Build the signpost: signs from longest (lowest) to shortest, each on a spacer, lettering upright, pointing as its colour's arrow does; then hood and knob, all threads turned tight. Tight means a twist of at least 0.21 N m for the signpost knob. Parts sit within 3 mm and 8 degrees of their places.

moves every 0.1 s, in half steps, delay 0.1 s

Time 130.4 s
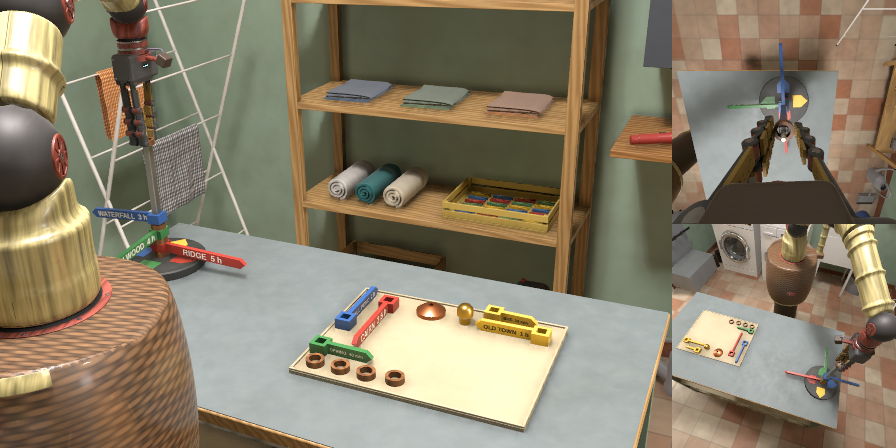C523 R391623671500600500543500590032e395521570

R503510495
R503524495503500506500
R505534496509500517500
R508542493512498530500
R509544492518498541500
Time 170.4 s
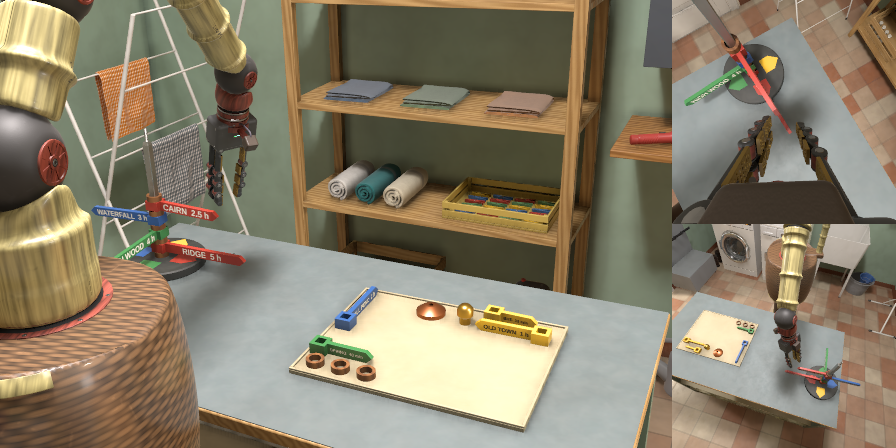C523 R439649648484596525585500553039e426513556

R620524440481562493495
R617532441482564494500
R615540442481564496496
R611552440480562498500
R609556443482558499500
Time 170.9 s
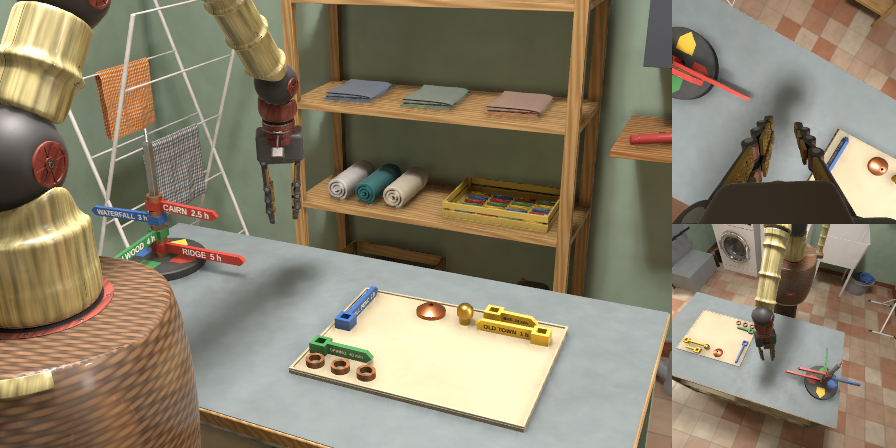C523 R469657633499599514600501500032e438515555

R603558446486552501500
R597556448487544502500
R590554453490534501500
R581548457496522500497
R566542462498512499497
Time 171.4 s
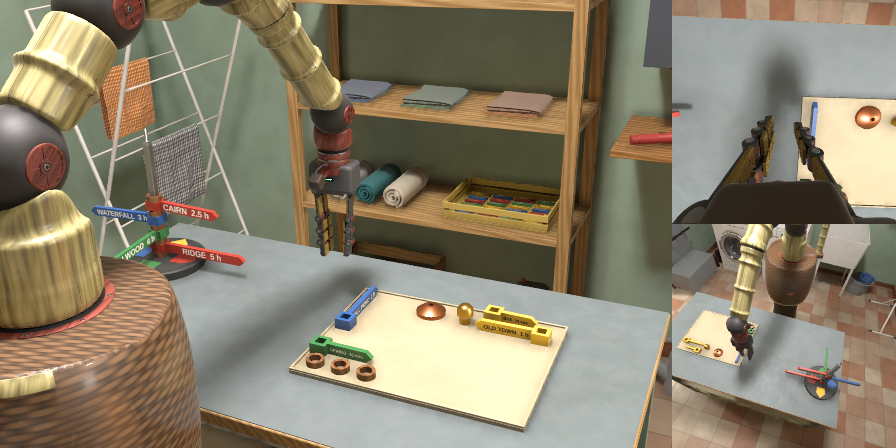C523 R496672620500600501591501459032e454530556

R555532469
R538522478
R524512486
R508504493
R501498498
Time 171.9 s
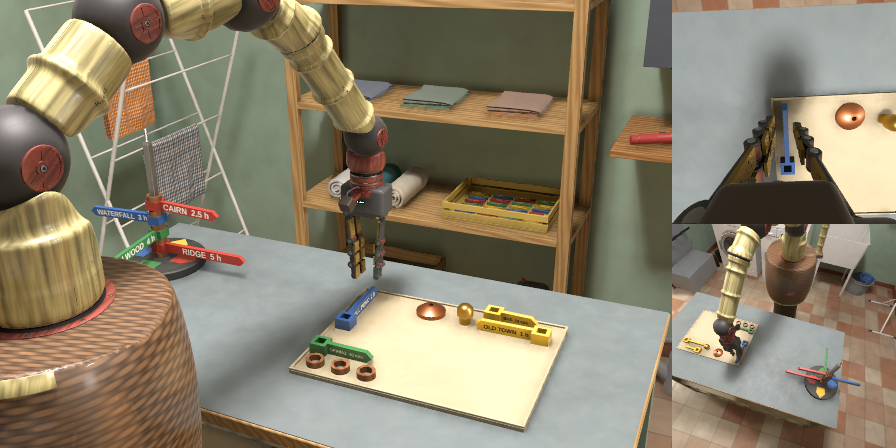C523 R509680613499600500589501454029e462538553

hold
hold
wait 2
R497496498
R494496499
hold
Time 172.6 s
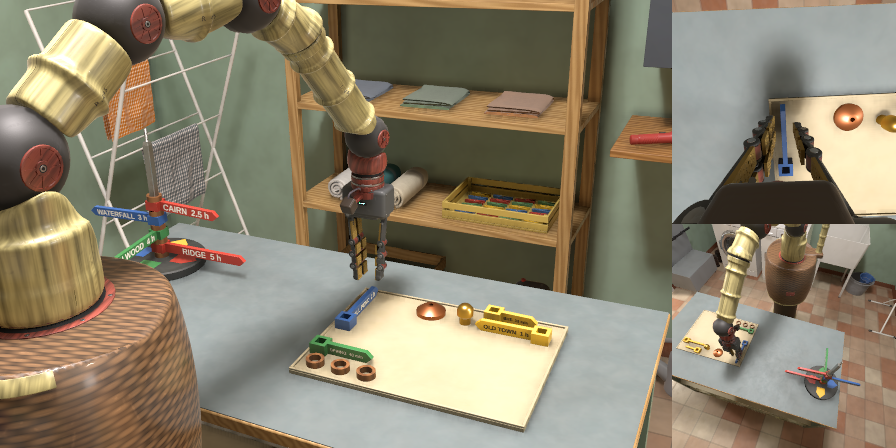C523 R510681613500600500589500454029e462538553

hold
hold
R497502498
R497512498
R495528497
R495540497
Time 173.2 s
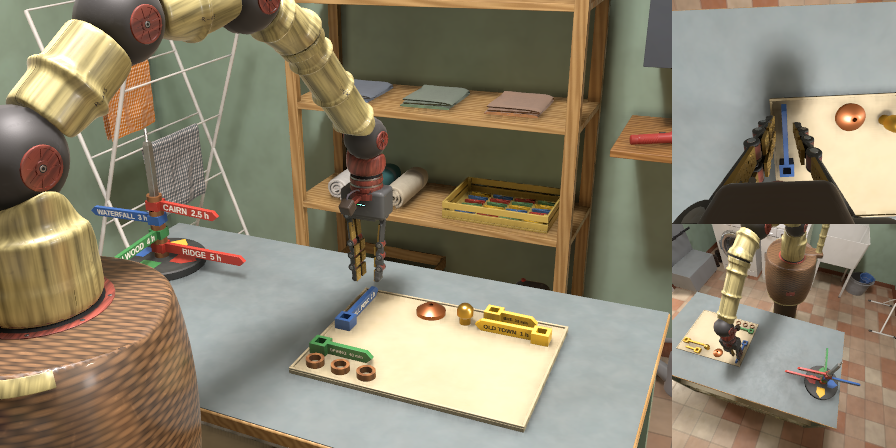C523 R509682613500600500589500454029e462539554

R495544497
R498538499
R498524499
R497512498
R497502498
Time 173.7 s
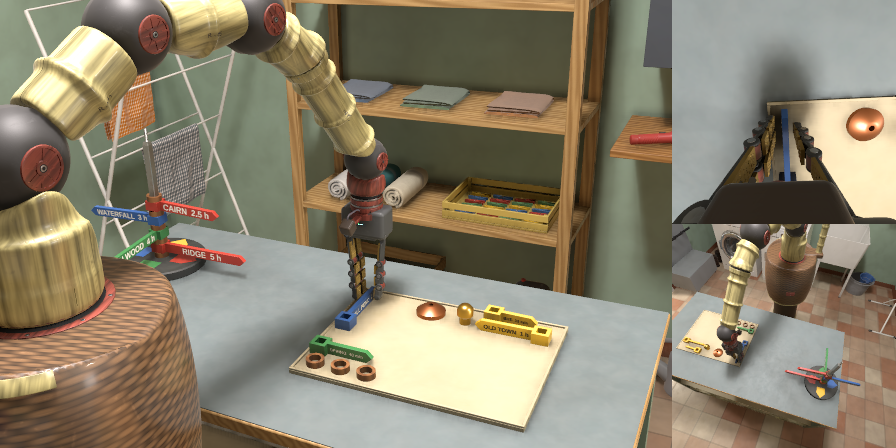C523 R509692613500600500589500454029e464547556

hold
hold
R498498499500498500471
hold
hold
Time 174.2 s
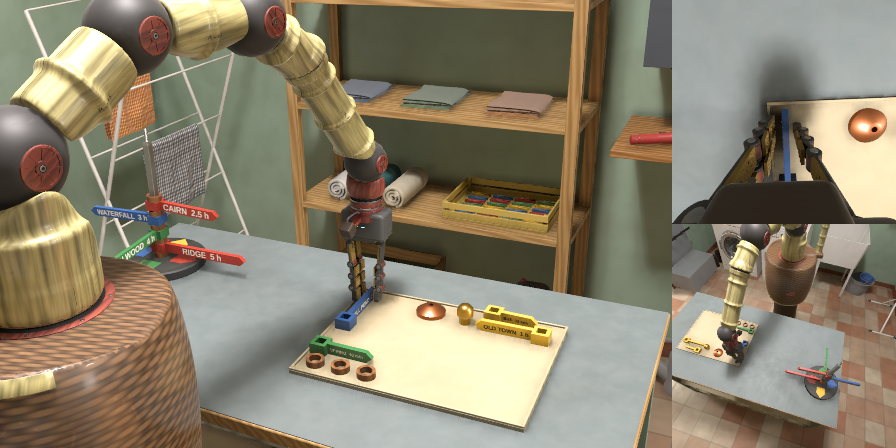C523 R509693613500600500589500455029e464547556

hold
hold
hold
hold
hold
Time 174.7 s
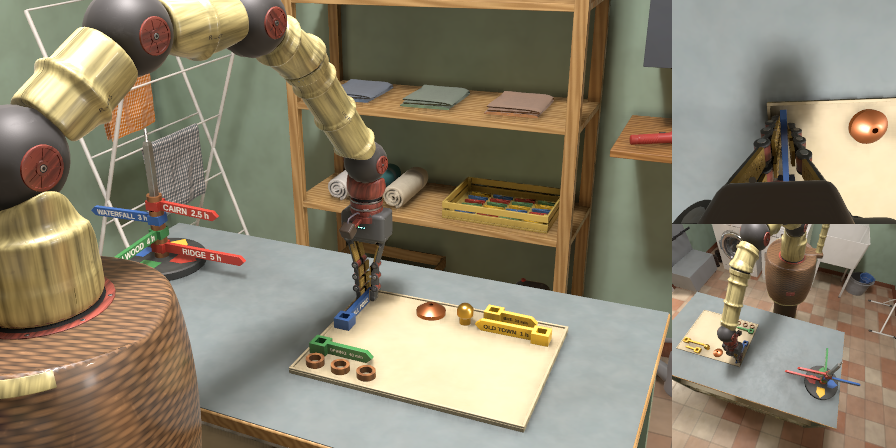C523 R509693613500600500589500455010e464548556

hold
hold
hold
hold
R498486496
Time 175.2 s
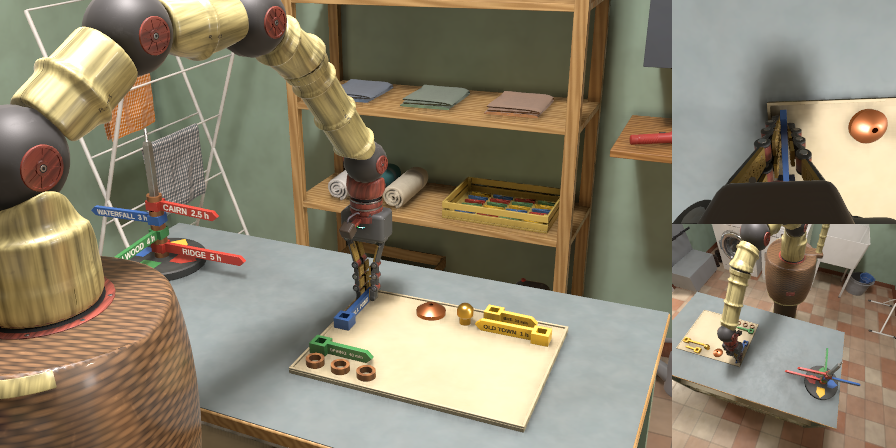C523 R509693613500600500589500455009e464548556

R497472498
R494450499
R488432500498498499500
R473416503498492499500
R452408507499484502500
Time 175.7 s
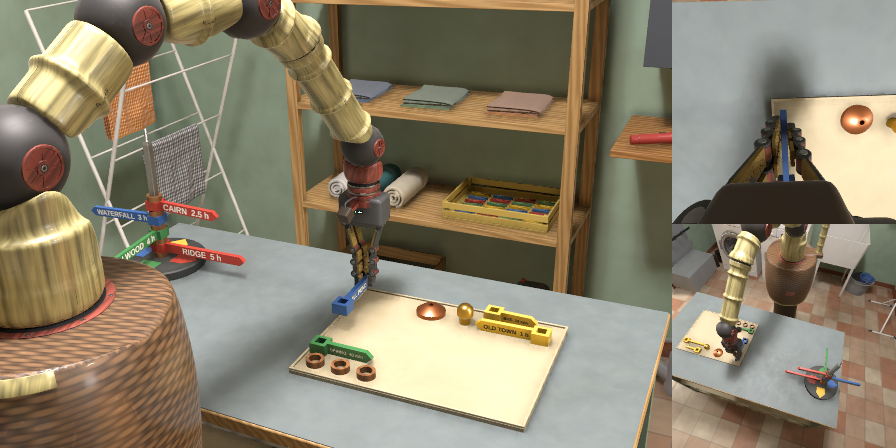C523 R507683614501600500590500456009e462540555

R426408512499476502500
R408410519499470502500
R394414519499466502500
R388416521499464502500
R387418520499464502500
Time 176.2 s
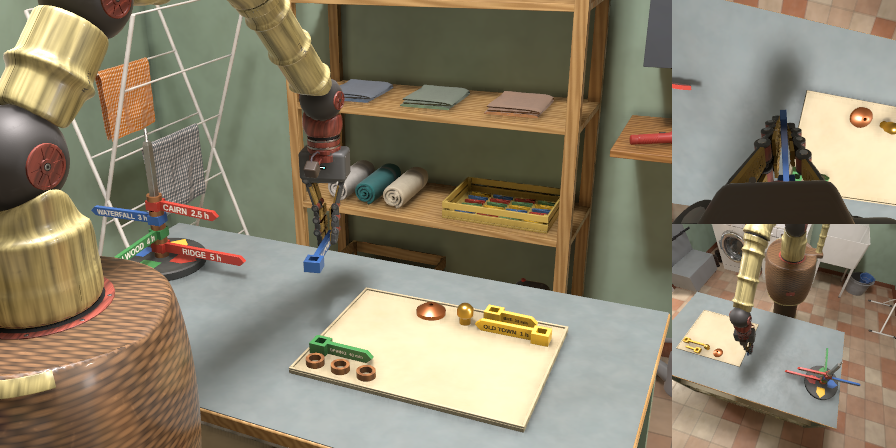C523 R487661618500600501598500479009e449520552

R387418523499464502500
R387418523499464502500
R386420524499462502500
R387420527499462502500
R387422532499462502500
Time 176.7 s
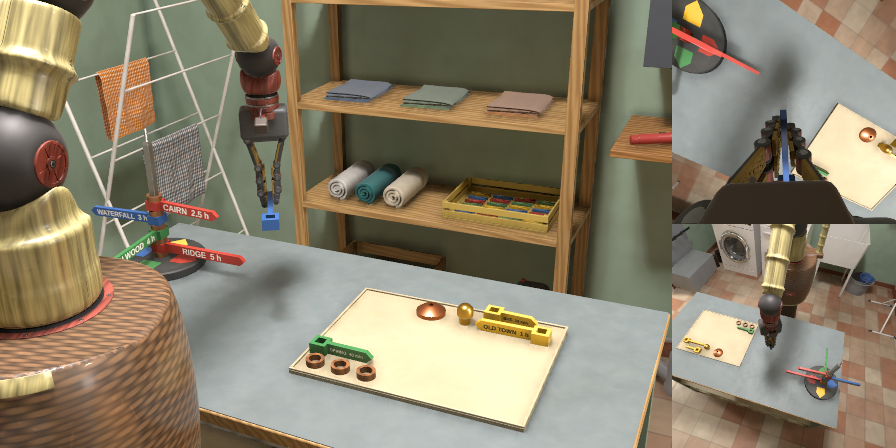C523 R458641624501600500599499511009e430504549

R387426536499462502500
R386430541499462502500
R389432549499462502500
R389436556499462502500
R392444562501462503500
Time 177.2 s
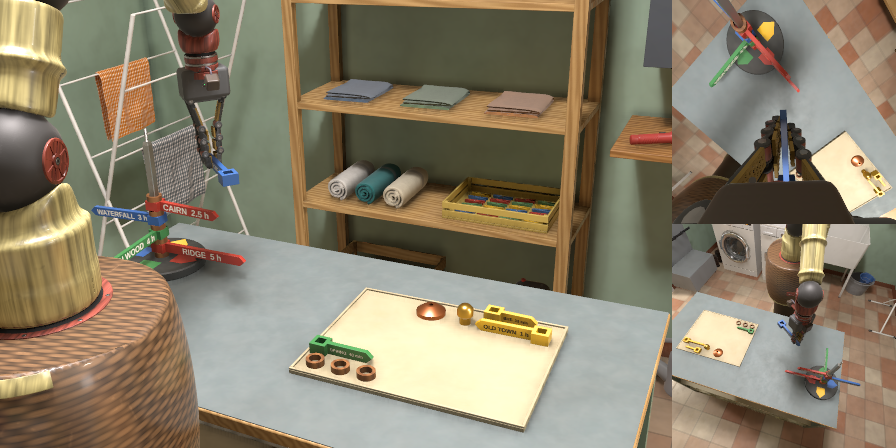C523 R430623634501600500590500543009e415496548

R394450568502462501500
R395454573502462501500
R394460575502464501500
R394466575501464503500
R393472572501464503500
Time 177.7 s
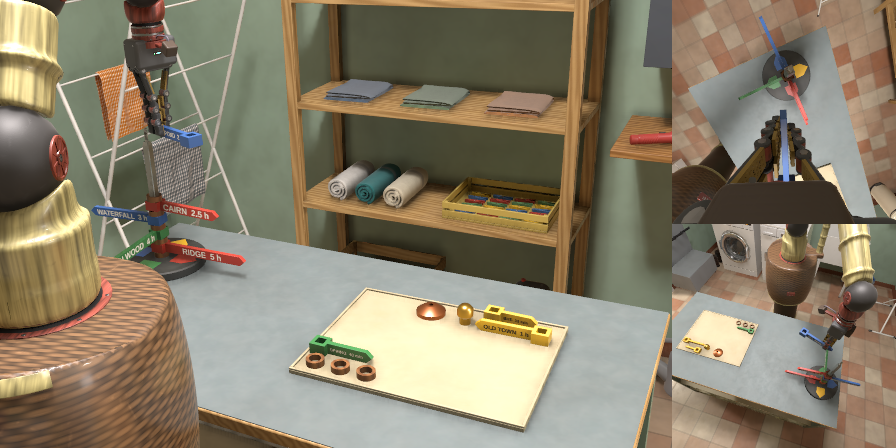C523 R402612653501600500572500570009e402500555

R389480568502464501500
R387488559502464501500
R391496548502468501500
R403500541502476501500
R425504530502484501500
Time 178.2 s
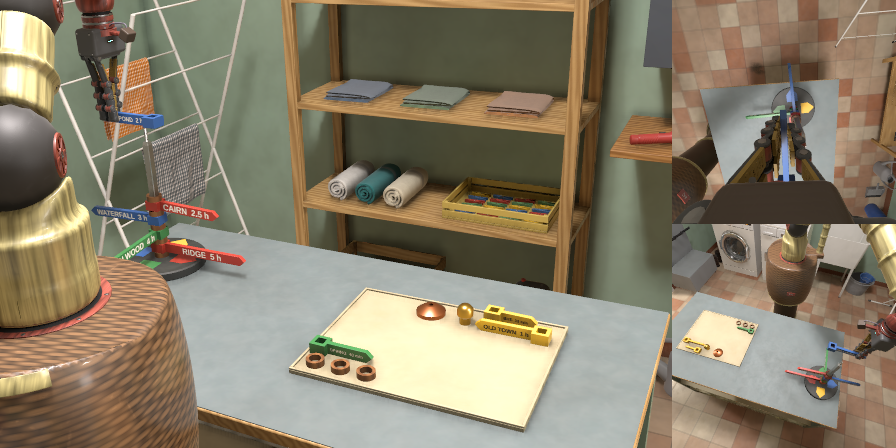C523 R373609670501600499547500588009e388513567

R446504522
R468502511501496503500
R482498503
R496496500502500501500
hold
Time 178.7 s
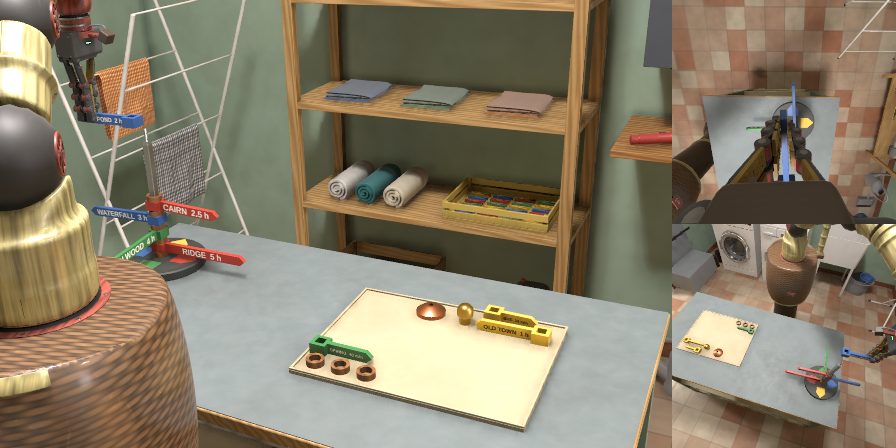C523 R362610675500600500542500591009e381522572

hold
hold
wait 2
R506496494
R507496492
hold
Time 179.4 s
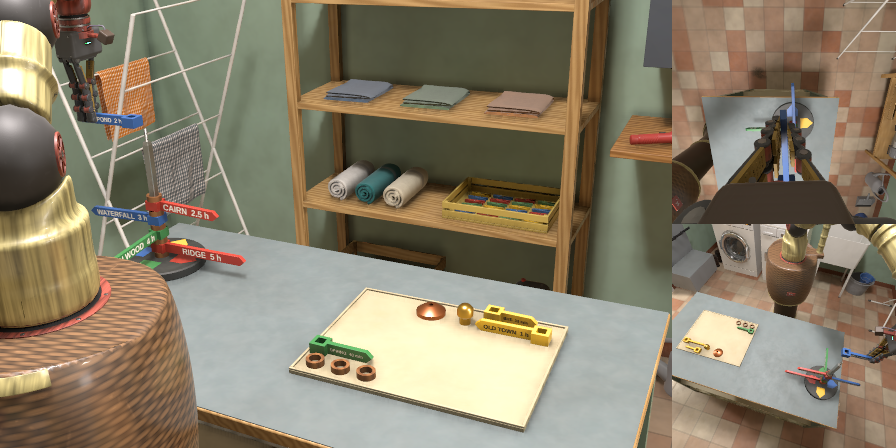C523 R362611675500600500542500591009e381522572

hold
hold
hold
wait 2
R509498508
R515500522
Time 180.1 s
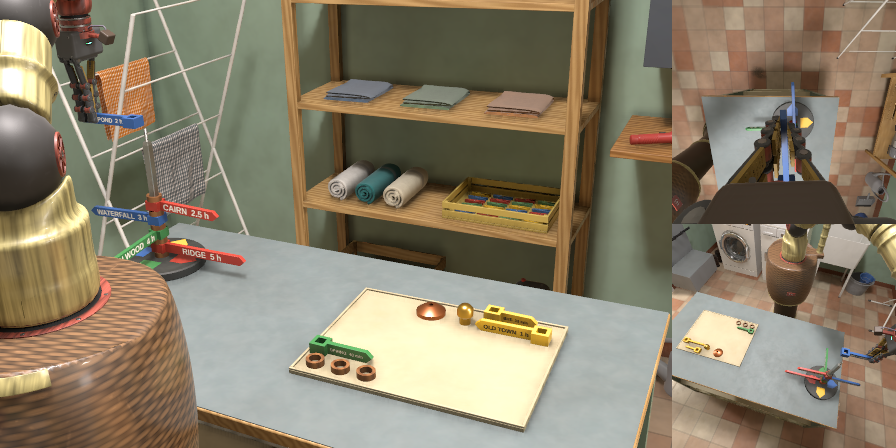C523 R362611674500600500542500591009e381522571

R521512535
R521522535
R514532520
R507532504
R502524492
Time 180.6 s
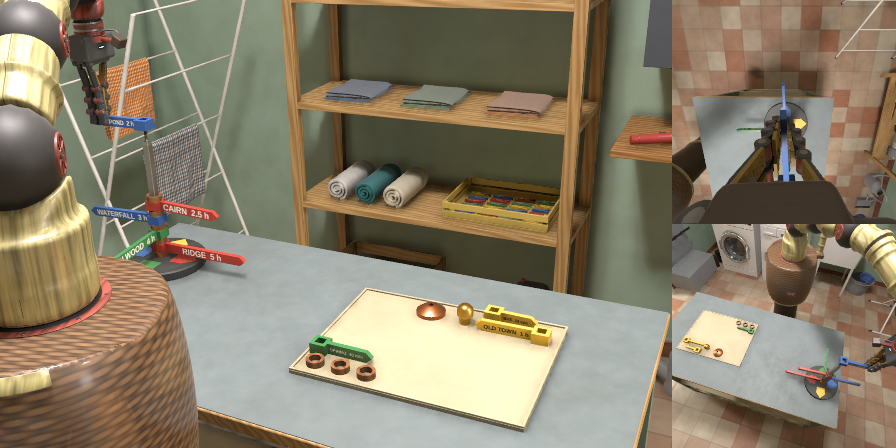C523 R366615683500600499542501591009e383535578

R501514491
R501504494
hold
hold
hold
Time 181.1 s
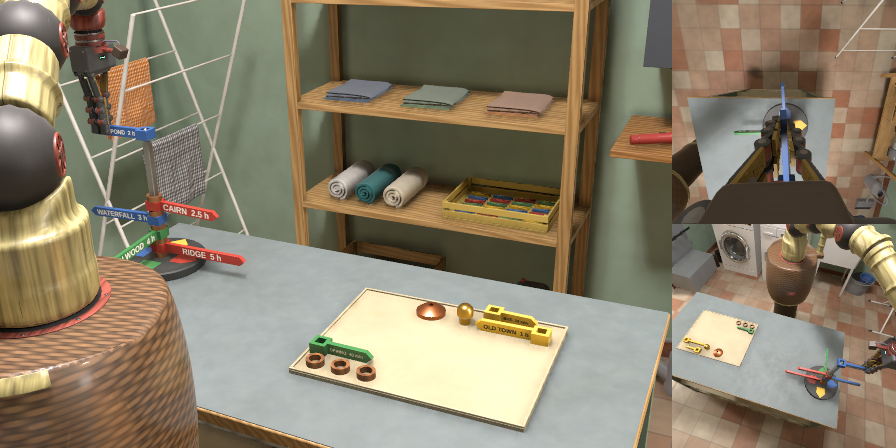C523 R366620682500600500542500591009e383536578

R503496495
R503498495
R503504495
R503506495
R503508495
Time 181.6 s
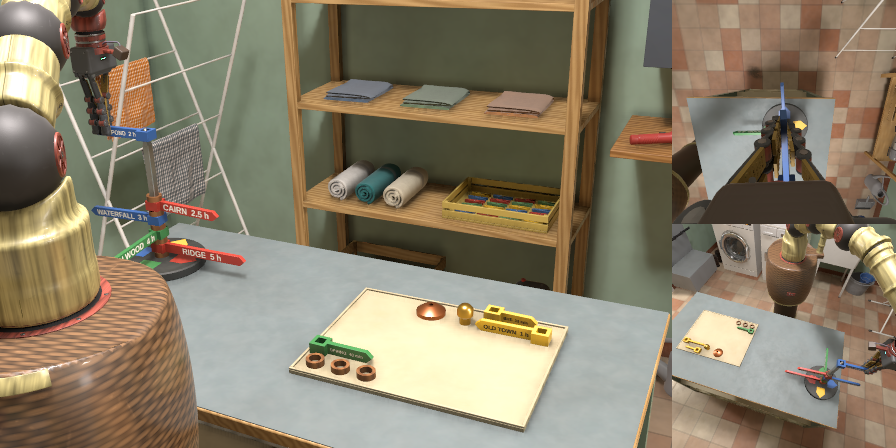C523 R366621683500600500542500591009e383537579

R503506495
R502506492
hold
hold
R503496495
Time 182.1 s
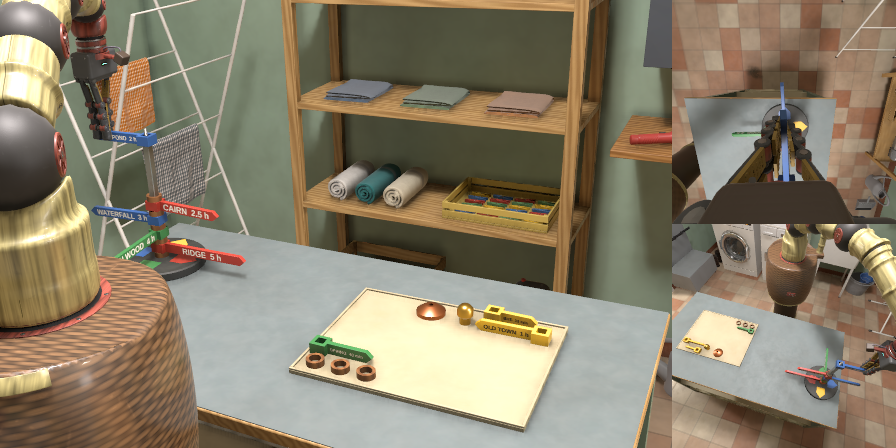C523 R366623683500600500542500591009e383537579

hold
R503498495
R503502495
R503512495
R501532494
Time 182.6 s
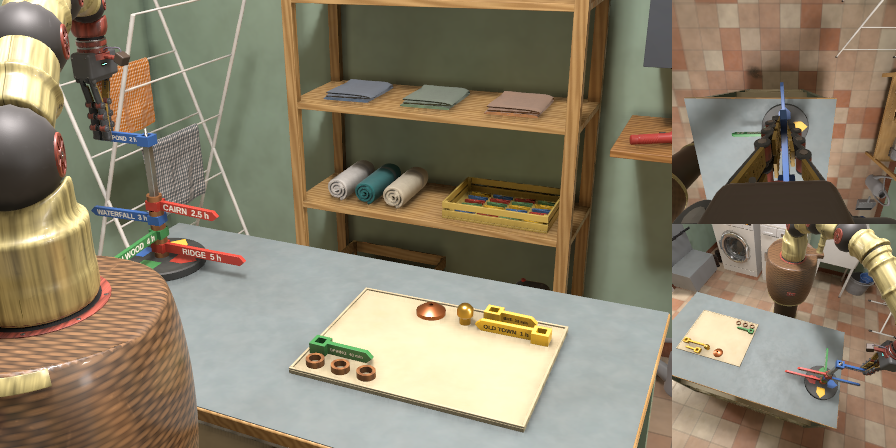C523 R366624683500600500542500591009e383538579

R503552495
R503572495
R503582495
R500578496
R501570494
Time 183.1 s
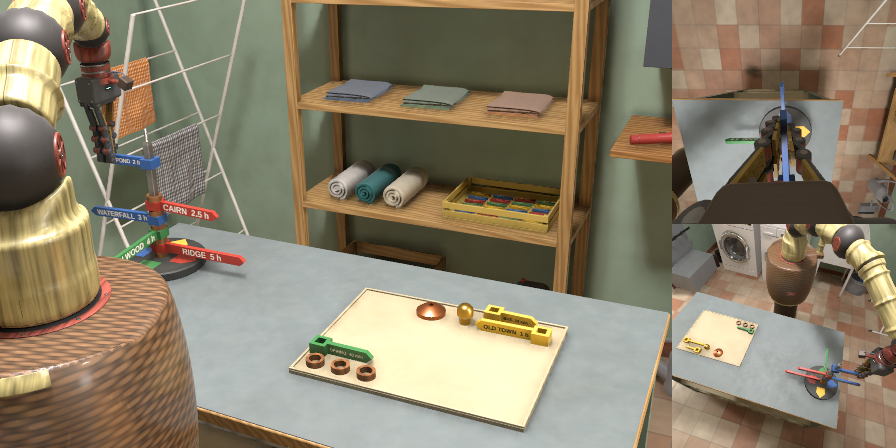C523 R366639683500600500542500591009e383545581

R501552494
R503536495
R503516495
R503506495
hold
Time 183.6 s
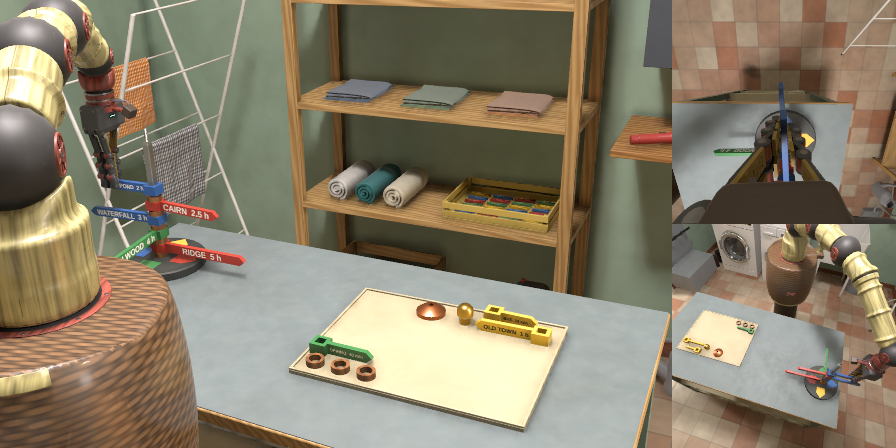C523 R366652683500600500542500591009e382552582

hold
hold
R501496494500500500521
hold
hold
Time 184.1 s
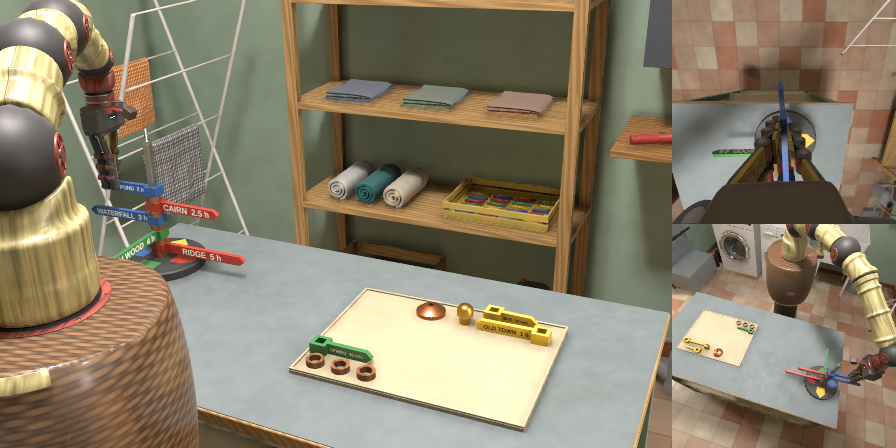C523 R366653683500600500542500591009e382552582

hold
hold
R503496495
hold
hold
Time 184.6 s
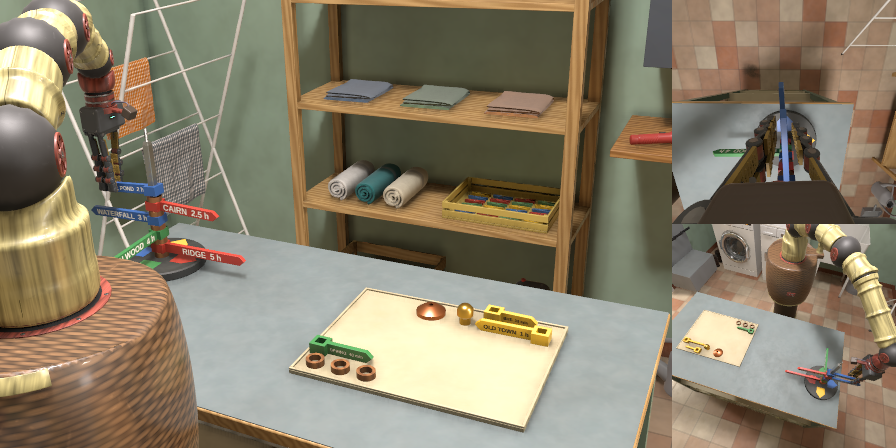C523 R366653683500600500542500591029e382552582

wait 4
R501494494
hold
hold
hold
R501484494
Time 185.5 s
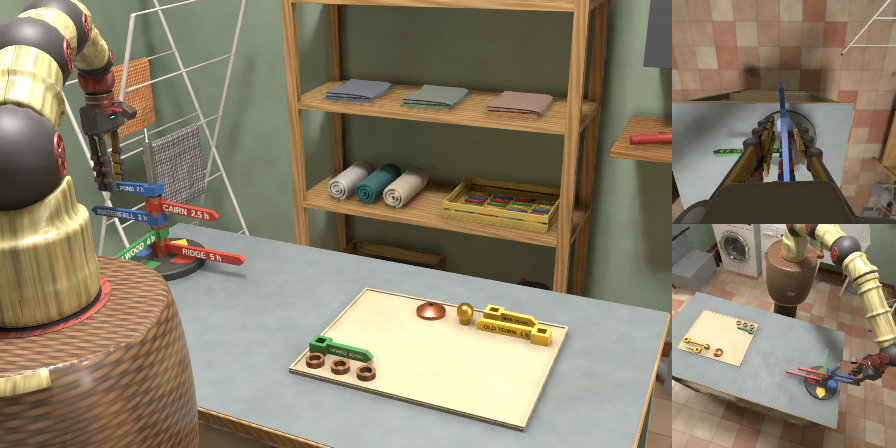C523 R366653682500600500542500591030e382552582

R503472490
R506458478
R511454460
R522462434500504500500
R532474412500506500503
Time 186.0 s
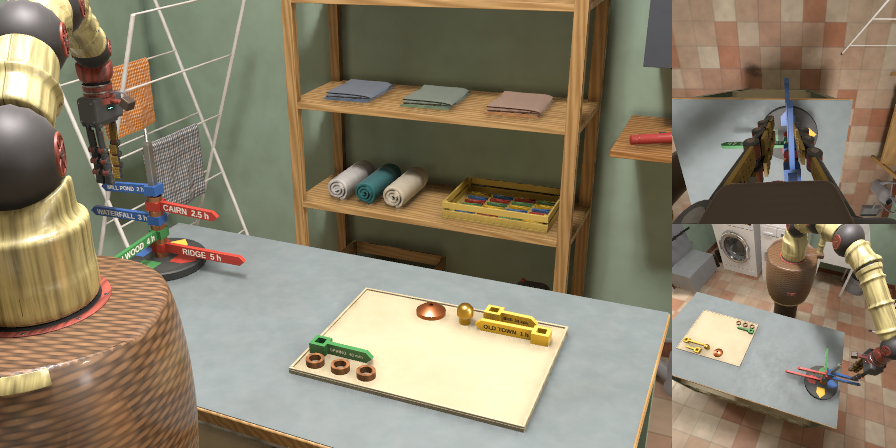C523 R367646678500600500542500591030e383542579

R546494393500506500500
R557506385499506502504
R572516384497506501500
R581518392497508501500
R590520400498508499500
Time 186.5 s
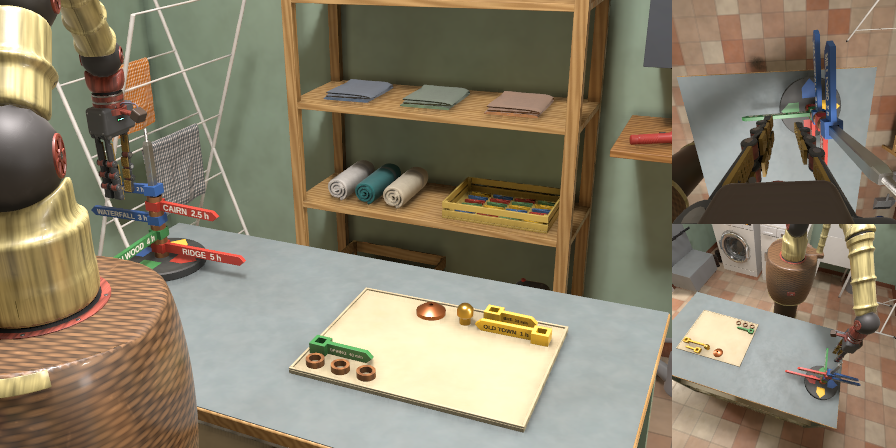C523 R381647651500600501548499588034e389517566

R596518403498508499500
R600516408498506499500
R602518409498506499504
R603518410498506499500
R604518412498508499505
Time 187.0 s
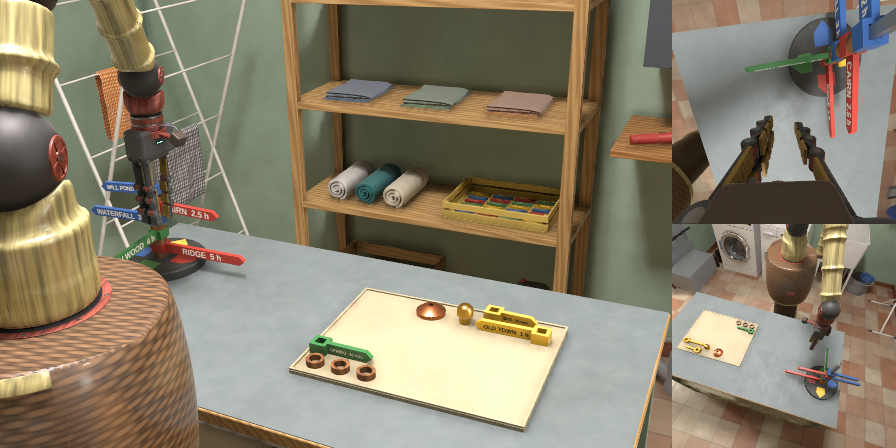C523 R406652627500600501553500585034e402507555

R605518415498508499500
R606520413498506499506
R606518413498506499500
R606518413498508499500
R605518415499508497500
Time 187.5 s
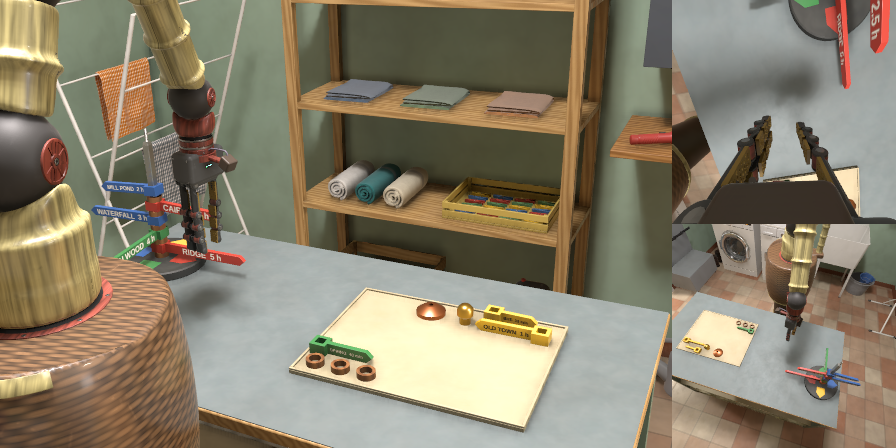C523 R433658605499600500558500581040e417503547

R605518415499506497500
R606518413498506499500
R606518413498508499504
R605518415499508497500
R605518415499508497505
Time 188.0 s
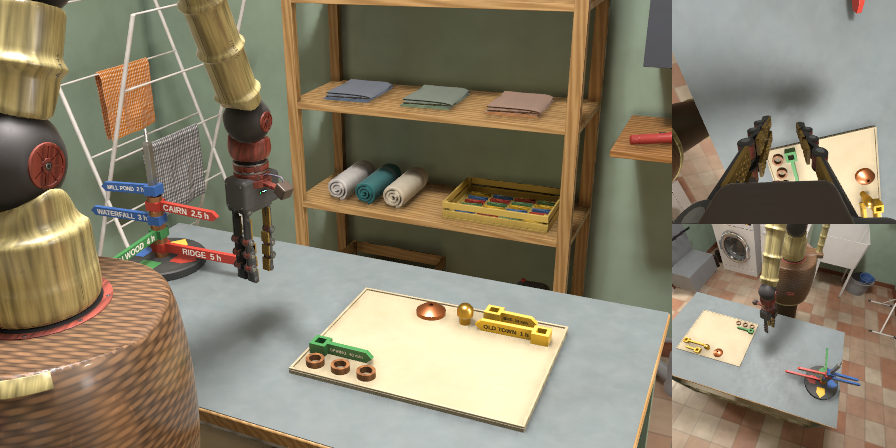C523 R460663583499600500564500577040e433503539

R603520414498506499500
R603520414499506497503
R598522418499506497500
R593526420499506497500
R584532426
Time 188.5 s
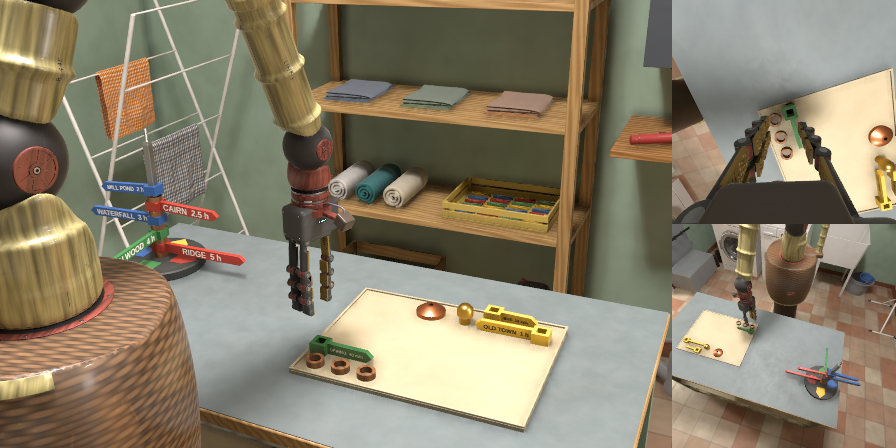C523 R485670561499600500568500573046e451506529

R576534433499502497500
R561534443
R550530453
R533524466
R522516478
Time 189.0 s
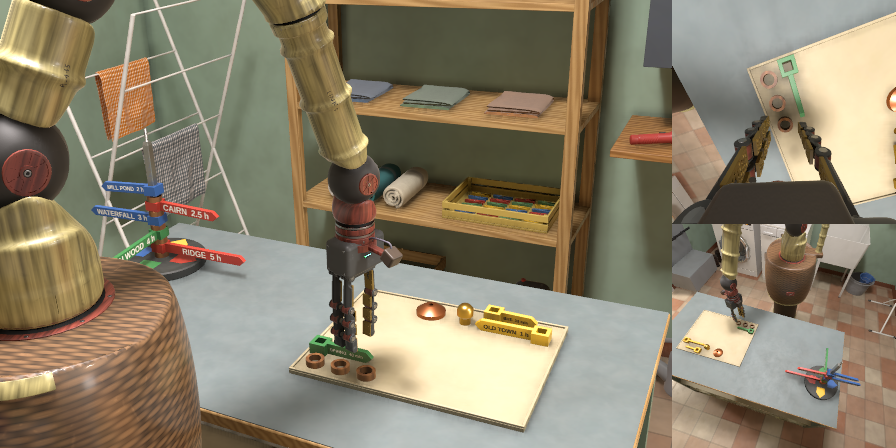C523 R502679546499600500569500572046e465514521

R509506489
hold
R498496499
hold
hold
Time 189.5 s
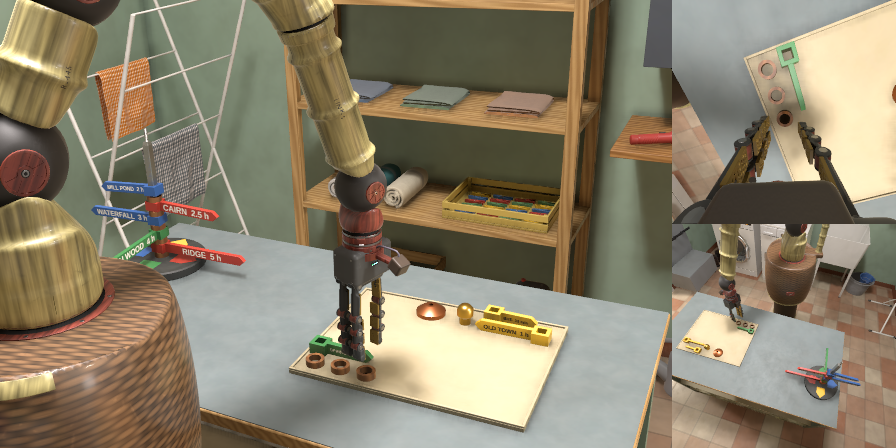C523 R504680544500600500569500573046e468516520

hold
R497498501
R495498501
R495498501
hold
hold
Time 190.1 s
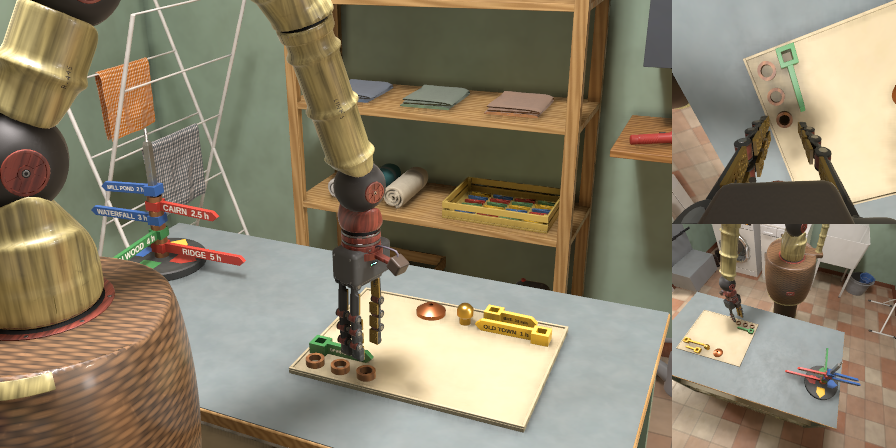C523 R504681545500600500569500572046e468516520

hold
R498504499
R497512501
R497528501
R497540501
R497546498
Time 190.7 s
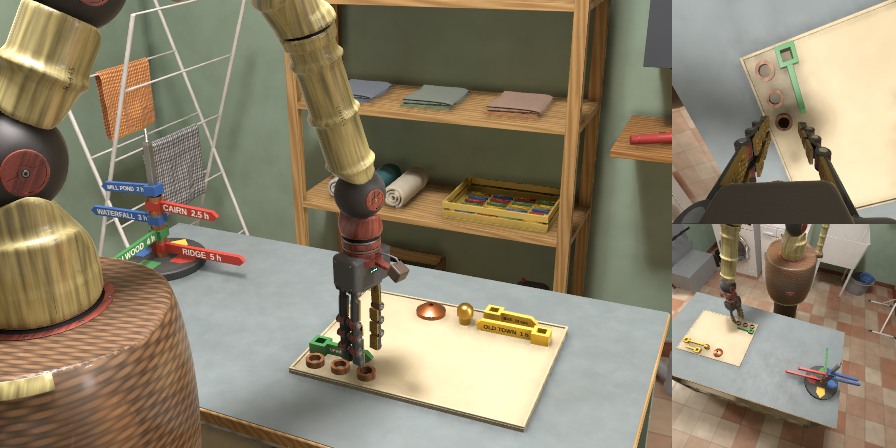C523 R504685545500600500569500572046e469519521

R498540499
R498526499
R497512498
R497502498
R498498499
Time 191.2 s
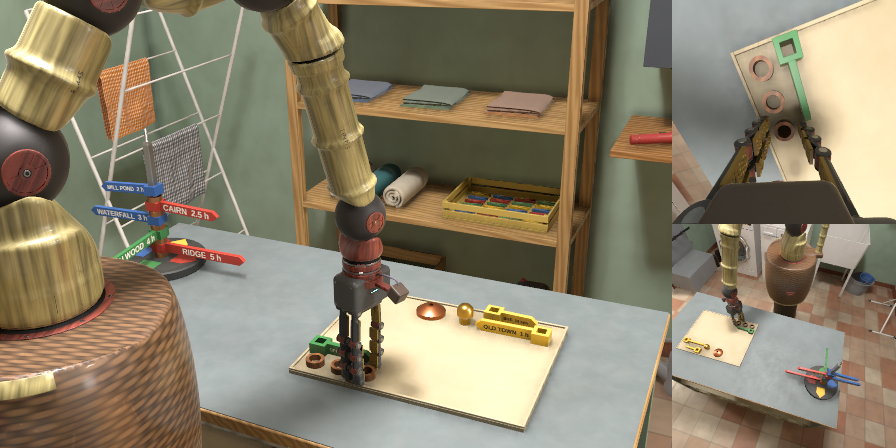C523 R504693545500600500569500572046e472527524

hold
R498498499500500500484
hold
hold
hold
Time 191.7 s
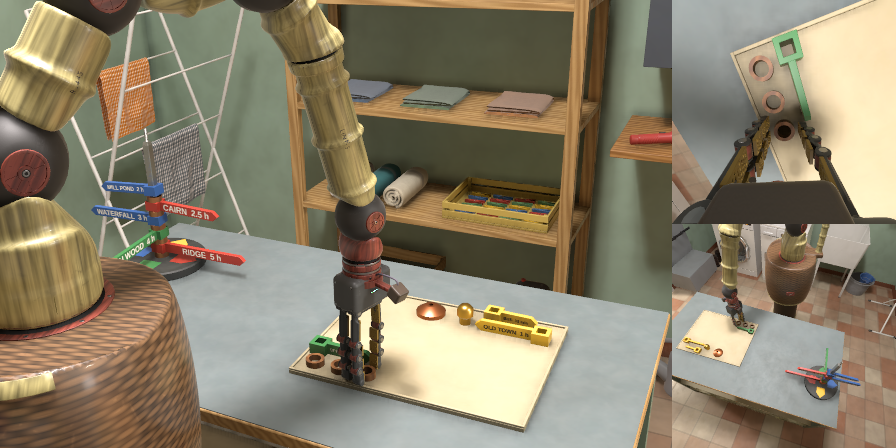C523 R504693545500600500569500572046e472527524

hold
hold
hold
hold
hold
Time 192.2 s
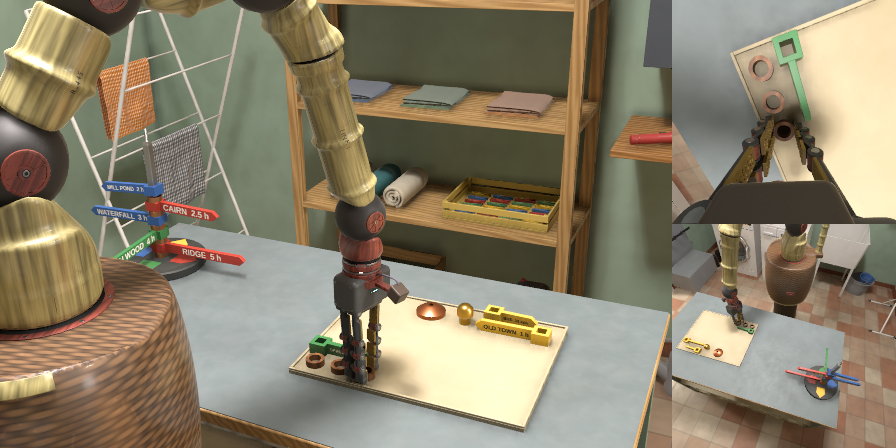C523 R504693545500600500569500572031e472527524

hold
R498488499
R498474499
R497450501
R491430504
R482410515
R472402528500498500500
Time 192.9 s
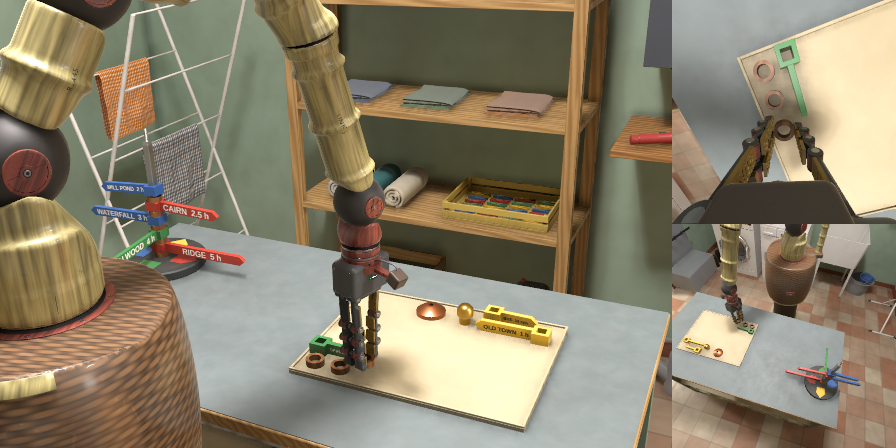C523 R504685546500600500569500572031e469520522

R456398544499496502500
R444398557499494502500
R438398568500492500500
R434400570500492500500
R430402573501494503500
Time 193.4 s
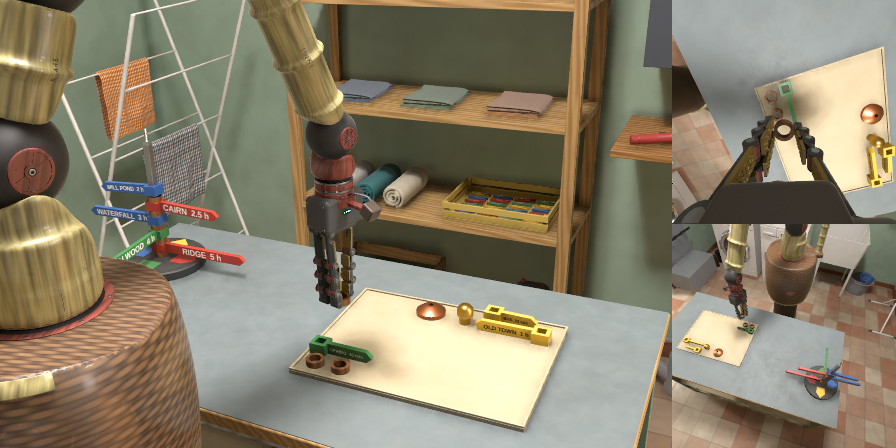C523 R493660558501600500566499575031e452501522

R428404576501494503500
R425412577501492503500
R422416579499492502500
R419422585499492502500
R417428588501492503500
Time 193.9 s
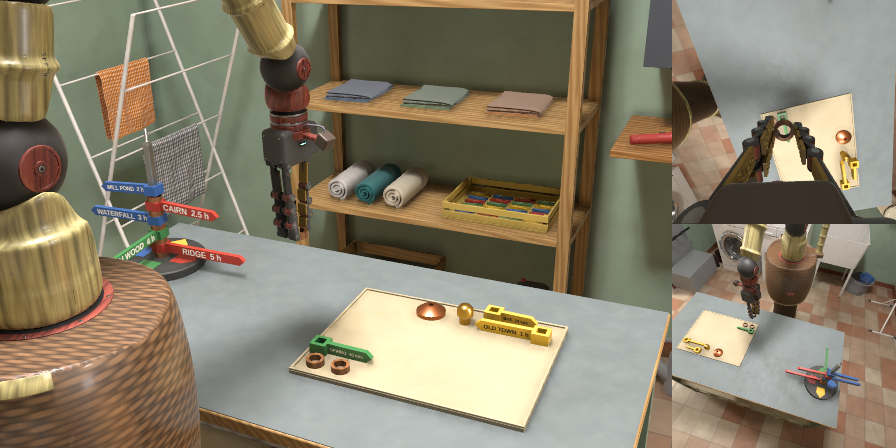C523 R474637577501600500561500579031e434488522

R415436592501492503500
R412444592501492503500
R410450596502494501500
R407456596502494501500
R407460596501492503500
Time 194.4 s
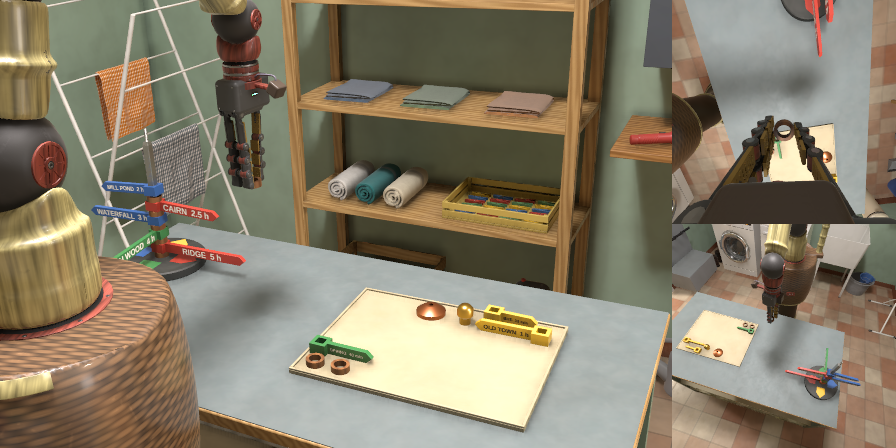C523 R453621601501600500556500583031e421485527

R407464596501492503500
R408466599502492501500
R408468599502494501500
R409468597502494501500
R409468597501492503500
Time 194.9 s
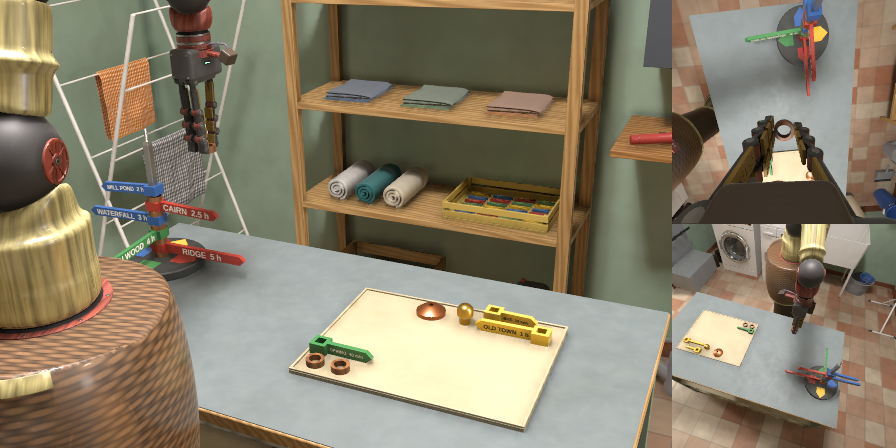C523 R429613626501600500551500586031e412488538

R409472597501492503500
R409478597502492501500
R409486597502494501500
R410492596502494501500
R417500588502494501500
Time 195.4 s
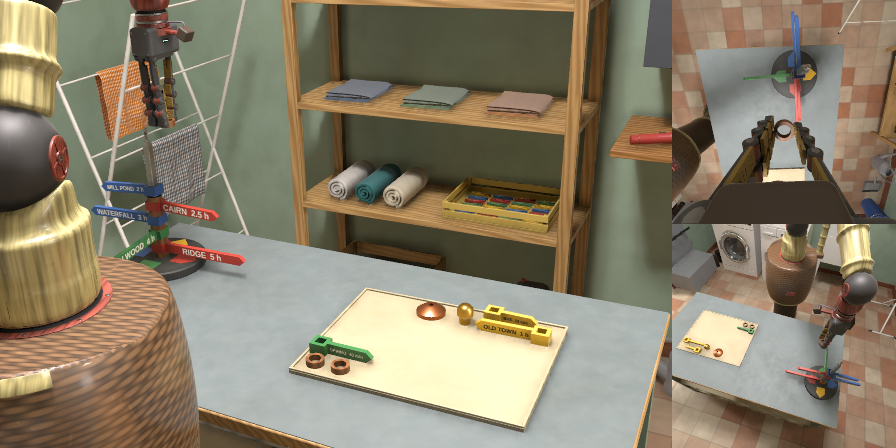C523 R405607652501600499545501589031e402499554

R427504578
R443506559503496502500
R459504543
R476500525
R489498512
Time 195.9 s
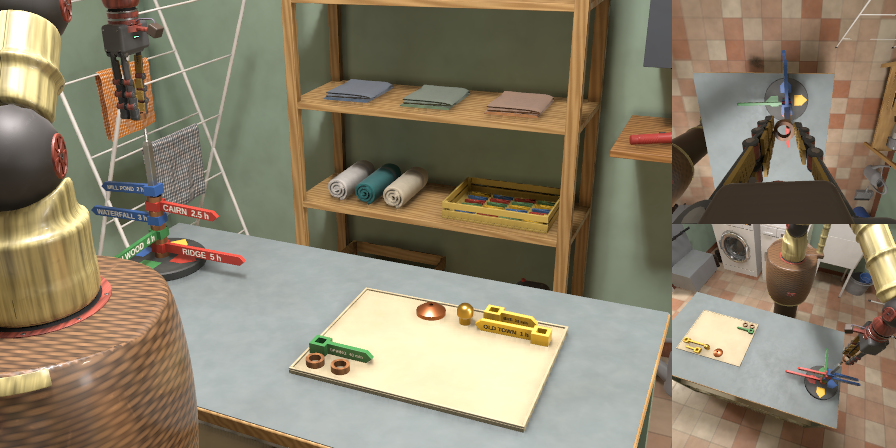C523 R388608671500600499542500591031e394515568

hold
R501498498
hold
R501498498
hold
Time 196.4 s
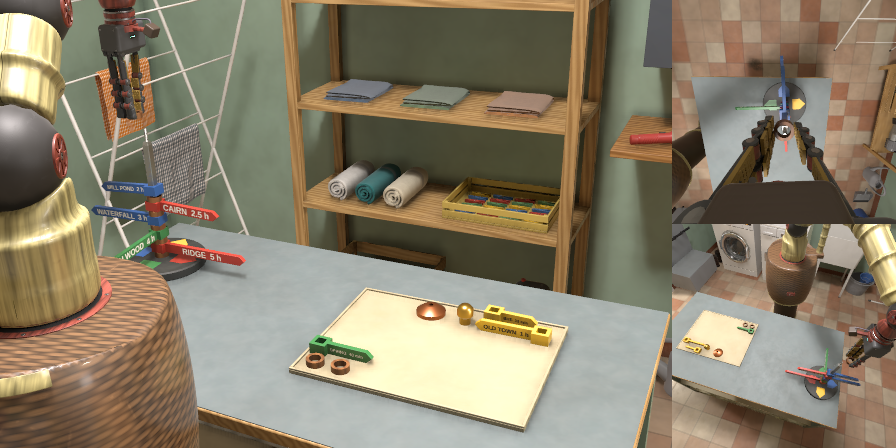C523 R386608673500600500542500591031e393517569

hold
hold
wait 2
R503496495
R506496494
hold
